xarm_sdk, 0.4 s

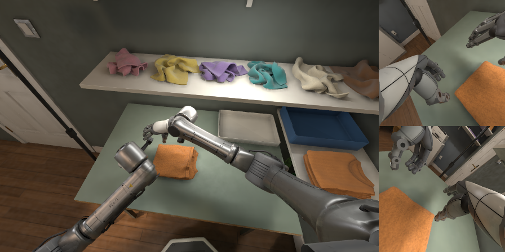R 615 112 888, 13 11 -99, 18 97 13, 82, tips 15 32 138, 26 127 128, 6 133 133, -15 137 121. L 475 192 887, 4 -27 -96, -48 -85 22, 43, tips 14 -21 134, 25 -80 136, 6 -80 135, -12 -81 131. Base. Camera 133 -4 1557, 65 -4 -76, -6 -100 0
right.set_servo_cartesian([614.8, 112.3, 888.1, 172.2, 5.9, 168.8])
right.set_gripper_position(668)
right.move_thumb(15.2, 32.3, 137.9)
right.move_index(25.9, 127.2, 128.4)
right.move_middle(5.7, 132.8, 132.9)
right.move_ring(-15.0, 137.3, 121.5)
left.set_servo_cartesian([475.2, 191.9, 887.5, 167.0, -9.4, -27.3])
left.set_gripper_position(352)
left.move_thumb(13.7, -20.9, 133.9)
left.move_index(24.8, -80.0, 135.5)
left.move_middle(6.3, -80.1, 135.1)
left.move_ring(-11.5, -81.2, 131.4)
base.move(0.0, 0.0, 0.0)

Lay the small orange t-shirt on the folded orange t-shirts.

right.set_servo_cartesian([614.8, 112.5, 888.2, 172.2, 5.9, 168.8])
right.set_gripper_position(850)
right.move_thumb(9.1, -10.5, 132.9)
right.move_index(24.9, 112.2, 135.4)
right.move_middle(6.0, 113.2, 134.8)
right.move_ring(-11.1, 112.8, 131.0)
left.set_servo_cartesian([475.2, 192.1, 887.4, 167.0, -9.4, -27.3])
left.set_gripper_position(353)
left.move_thumb(13.8, -20.7, 133.9)
left.move_index(24.8, -80.1, 135.5)
left.move_middle(6.4, -80.8, 135.2)
left.move_ring(-11.5, -81.0, 131.3)
base.move(0.0, -0.1, 0.0)
